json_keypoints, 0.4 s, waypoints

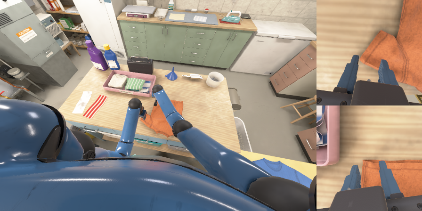R 645 135 52, 42 8 -90, 19 -98 0, 37. L 423 218 50, 11 -1 -99, -14 -99 0, 39. Base. Camera 97 15 803, 52 11 -85, 21 -98 0
{"right": {"points": [594.3, 125.3, 160.3, 639.7, 163.1, 52.0, 650.7, 107.2, 52.1]}, "left": {"points": [409.9, 219.6, 169.1, 418.3, 188.6, 49.8, 426.8, 247.1, 49.9]}, "base": [0.0, 0.0, 0.000]}

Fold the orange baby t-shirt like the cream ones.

{"right": {"points": [593.8, 130.6, 127.0, 639.8, 166.7, 18.7, 649.6, 112.4, 18.8]}, "left": {"points": [414.7, 223.8, 134.6, 417.5, 191.8, 15.3, 434.7, 248.4, 15.2]}, "base": [0.0, -0.1, 0.000]}
